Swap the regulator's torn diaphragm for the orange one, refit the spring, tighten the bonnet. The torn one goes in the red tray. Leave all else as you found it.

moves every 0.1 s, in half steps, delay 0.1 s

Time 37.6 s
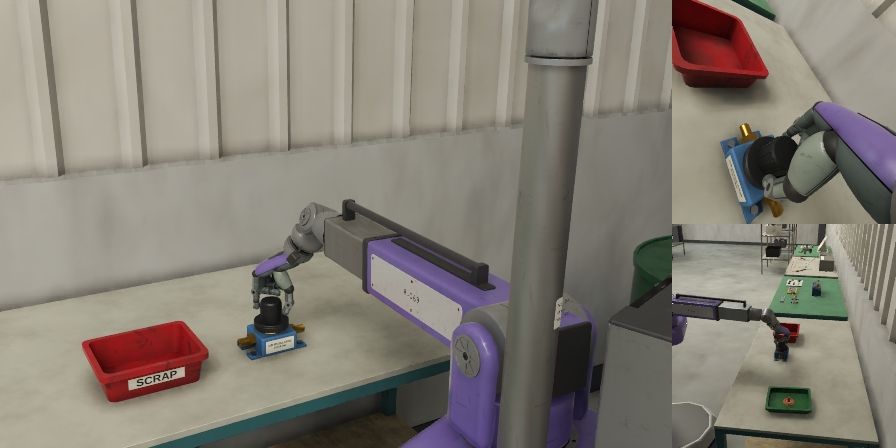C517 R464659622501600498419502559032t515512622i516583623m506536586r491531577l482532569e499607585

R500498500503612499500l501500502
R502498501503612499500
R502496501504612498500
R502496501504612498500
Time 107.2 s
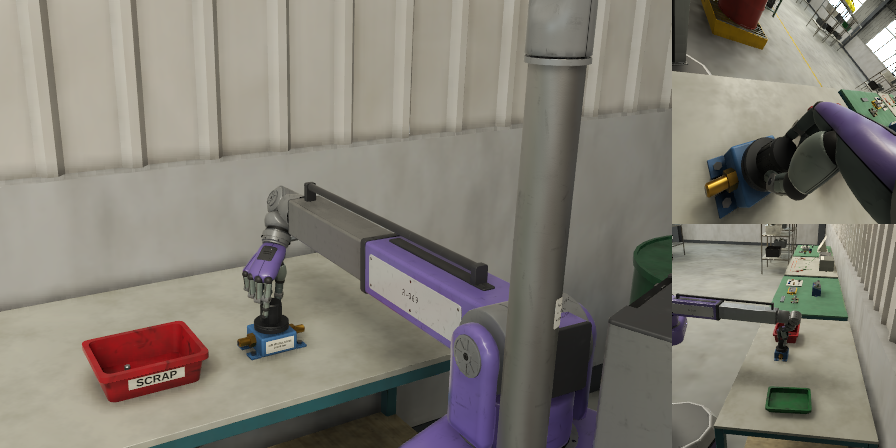C517 R464659622500600500456500410021t515518622i515573623m506536586r491531578l482532570e485608625

R502498501500600500500m500498496r500499496l502499496
R503498499500612500500t505535488i501465488m500498496r500499496l502500496
R507498497500612500500t511534488i492466488m500498496r500499496l501499496
R504498498502612501500t516533488i492466487m500499496r500499496l501499496
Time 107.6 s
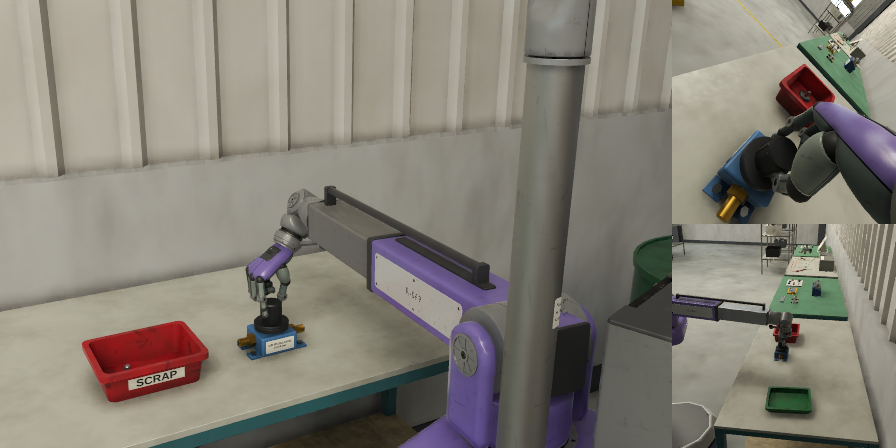C517 R463660622501600499410500456016t507520621i524569623m506533581r491530574l484531564e498608613

R502498501502610501500t515534487i500465488m500499496r500499496l500499496
R503498499502610501500t512532488i503467489m500499496r500499496
R504498498502612501500t508530490i503469491m500499496r500499496l500500498
R504498498503612499500t505528491i505471492m500499496r500499496l500501498
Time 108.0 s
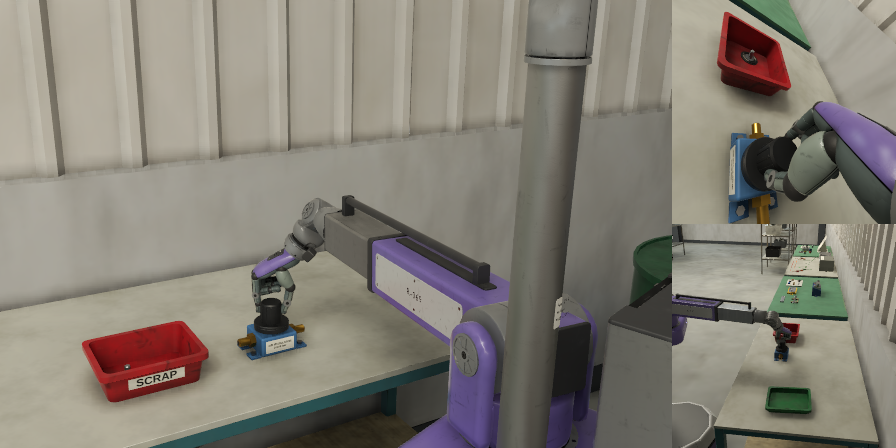C517 R464660623501600499404501529017t519520622i514572623m507532576r492529569l483530559e502608593

R502498497503610499500t503527491i505471492r500500496
R501498496503610499500t502526492m500500497r500500496l500501499
R501498496503612499500
R501498496503614499500t504527491i503469491r500500497
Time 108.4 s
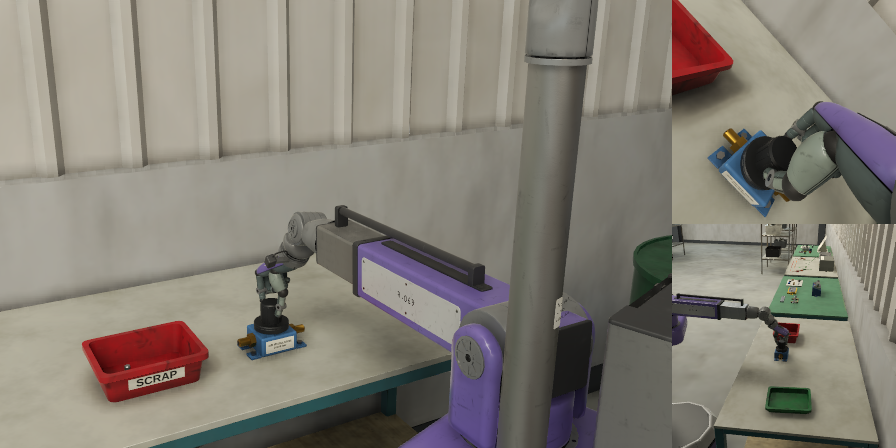C517 R464660623500600499449501586017t517520622i516572623m507531572r492528566l483531557e493608579

R501498496501612498500t505529490i503468491m500501498l501500500
R499498497501612498500t505530490i504467490r500501498
R501498498502612497500i505466490
R499498497502612497500
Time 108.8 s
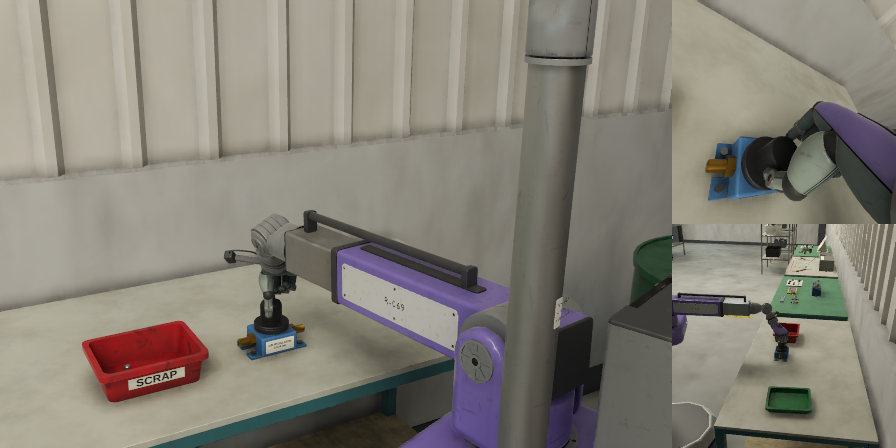C517 R465660623499600499522501597017t516520622i521572623m507532570r492529564l483531556e476608576

R497498498499612497500t508532488i495464487
R496498499499612497500t514533488i491463486
R497498501499612497500t517533487i493463485
R499498497498612499500t514533487i500464487
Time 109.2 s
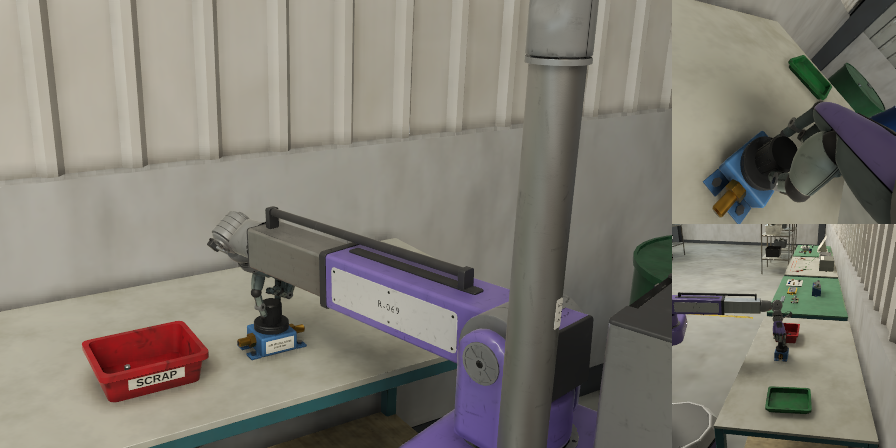C517 R465660622499600500583501556017t515519622i518571623m507532570r492529564l483531556e459609587

R499498497498600499500t508531489i504468491
R497498501498578499500t504529490i505470492
R498496503497550498500t501528491i504471492
R499498504497524498500t502526491
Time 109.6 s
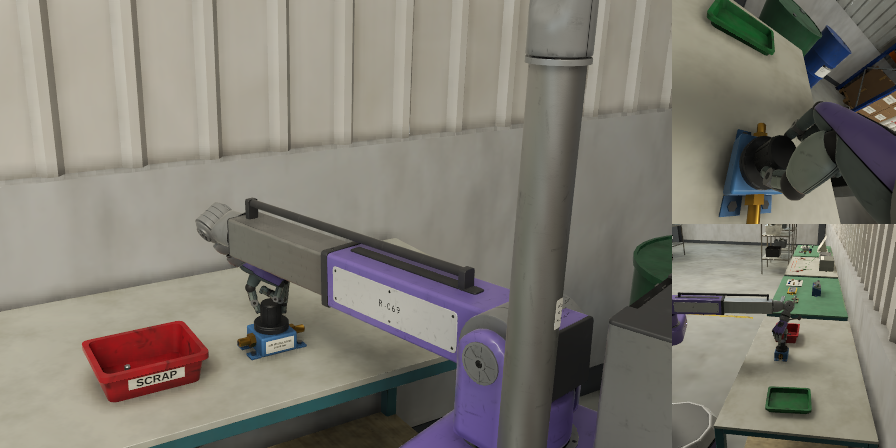C517 R465660622499600501600501499017t521520622i517572623m507532570r492529564l483531556e453609600

R501498503498508499500t503525492i502471492
Rt504524493i503472493
Ri503473493
R503498499500500500500t502526492i504472493
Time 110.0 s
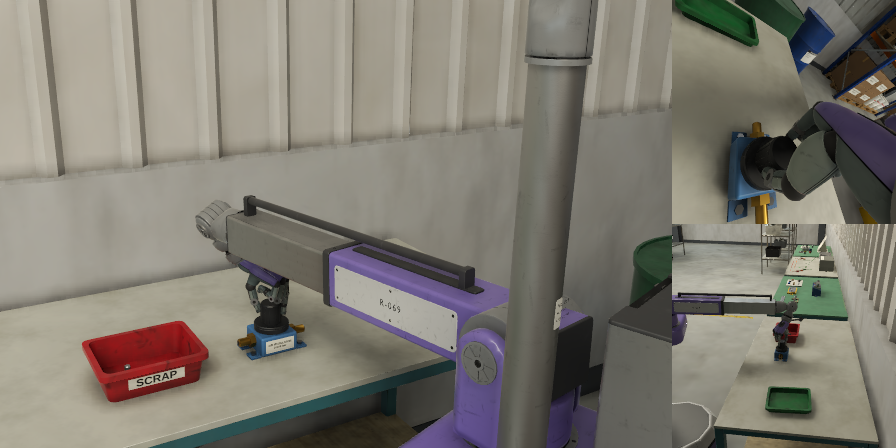C517 R465660622499600500600501492017t520520622i514572623m507532570r492529564l483531556e453609601

hold
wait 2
R503498499500500500500t501527492
hold
hold
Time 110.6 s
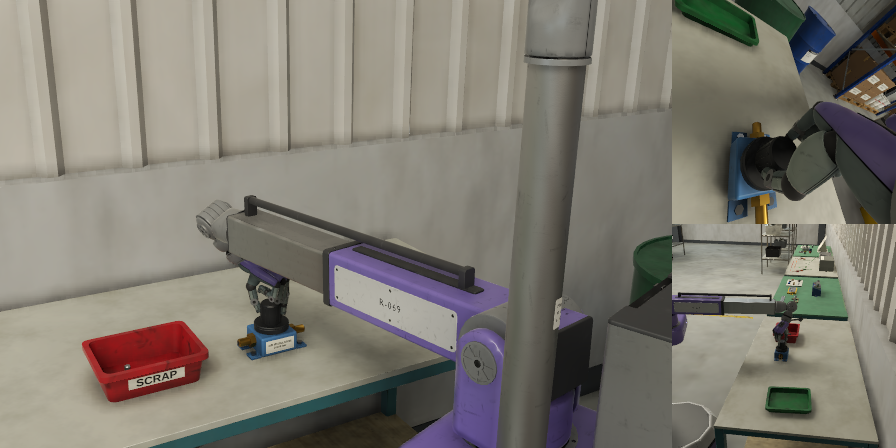C517 R465660622499600501600501492018t520519622i514572623m507532570r492529564l483531556e454608600

Rt500527492
Rt499525492i504473493
R500498500498498499500t500513497i502487498r500500499
R499498502498494499500t501500500i500501500r500500499
R499496502499490497500t501499500r499500500
R502496501499488497500r499500500
R502498501500482500500t500499500i500499500r500500499
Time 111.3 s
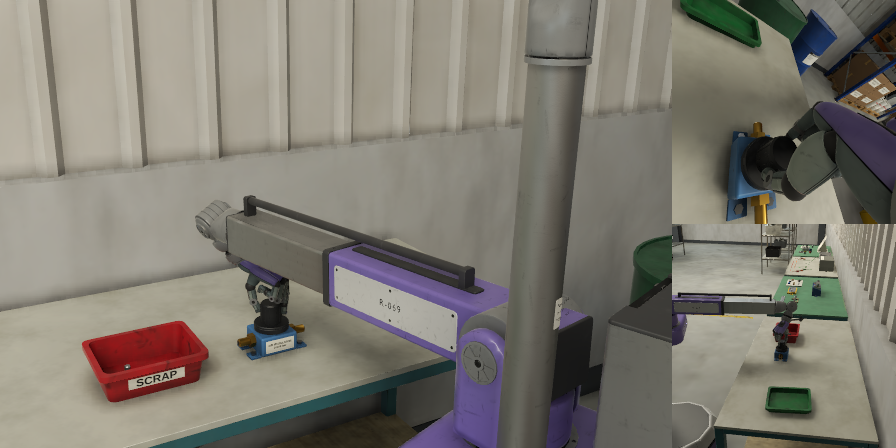C517 R464660622500600500600500496021t520518622i514575623m507533570r492529565l483531556e453609600

R502498501500472500500t500498500i501500500r500500499
R501498498500446500500t499495500i500504500m500500502r500500501l500500502
R501498498500418500500t498493500i501509500m500501508r500501506l500499505
R501498498500398500500t496496500m500501506l499500507
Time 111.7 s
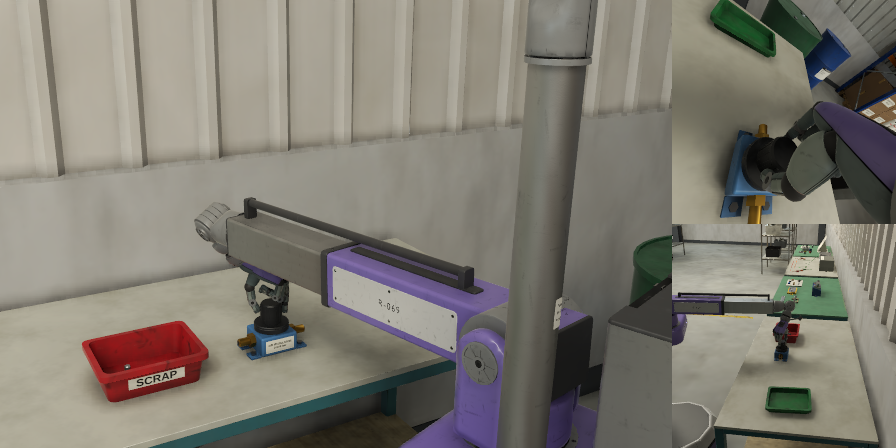C517 R464660622500600500597500523025t520514622i514577623m507532571r492529566l483531557e456609592

R501498498500392500500i500504500m500502510l499501510
R501498498502388501500t497501500m500502506r500501503
R503498499502388501500i500499500m500503506r499501503
R501498498502388501500m500501503r499501503
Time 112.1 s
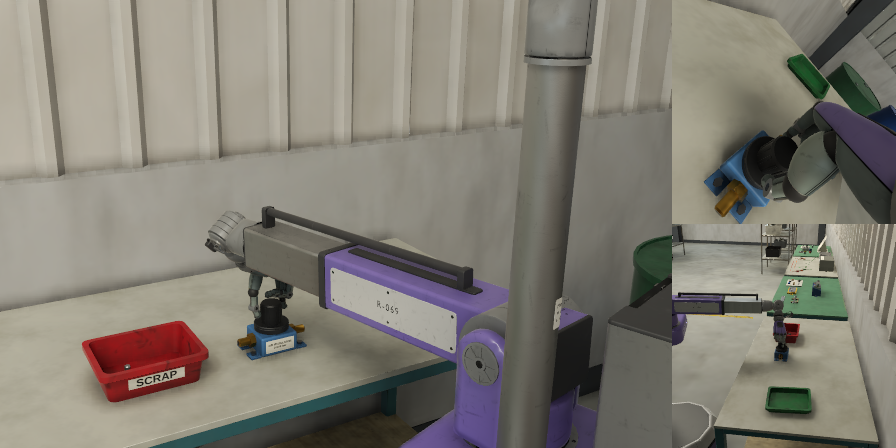C517 R464660623500600499558500581031t516512622i515583623m507535581r492530573l482531566e470609578

R501498498501388503500m500501503r499501503l500501502
R501498498501390503500r500501503l501501502
R503498499501390503500m500501503l501501502
R503498499501390503500r500500502
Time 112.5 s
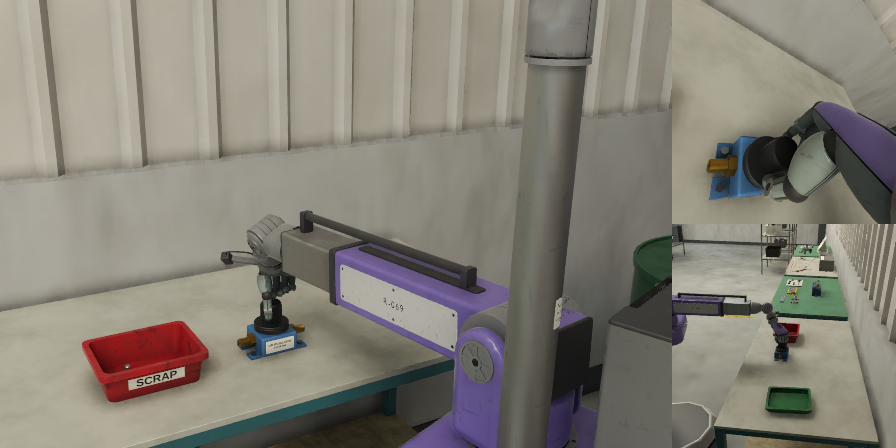C517 R464660622501600499487501599031t515512622i515583623m507536584r491531577l482532569e487608576

R502496501501388503500l500500501
R500496500501390503500l500500501
R500498500499390504500
R501498498498388503500
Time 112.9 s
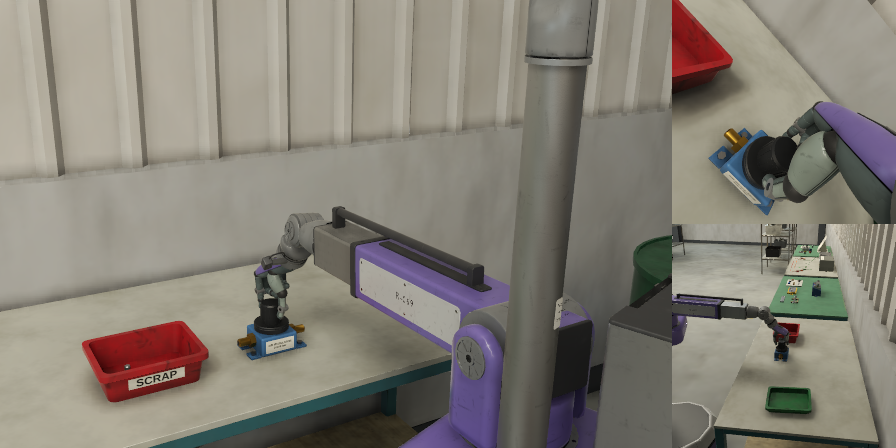C517 R464660622502600500423501564032t515513622i515583623m507536586r491531578l482532570e500608587

R501498498498388503500
R501496498498388503500
R501496498498388503500
R501496498497388501500
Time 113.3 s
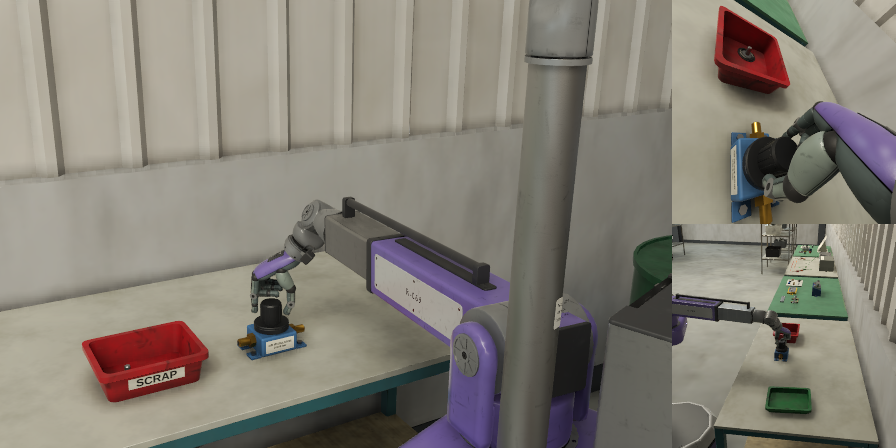C517 R464660622501600501400501496032t515513622i515583623m507536586r491531578l482532570e501608606

R501498498497388501500
R501498498497390501500
R503498499497388501500
R503496499498404499500t500503500i500496500
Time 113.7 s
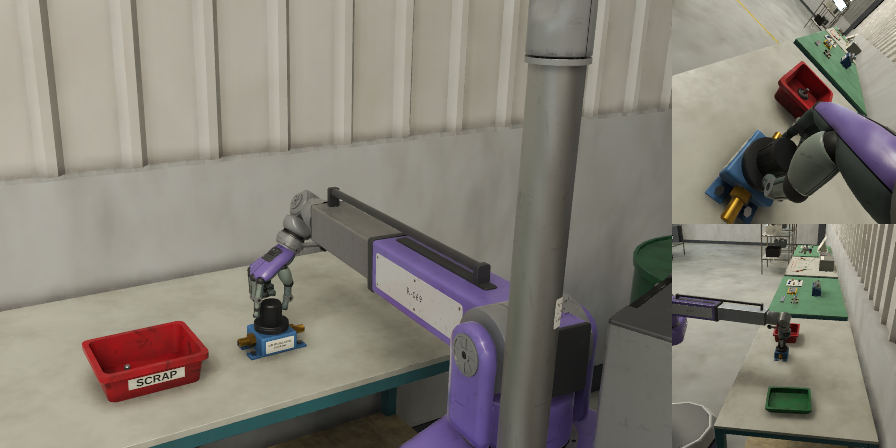C517 R464660622500600501430501429032t515513622i515583623m507536586r491531578l482532570e490609622

R501496498498430499500t500507500i500492500
R501496498498462499500t500510500i500490500
R501498498498488499500t500509500i500489500
R501498498498510499500t500495500i500495500
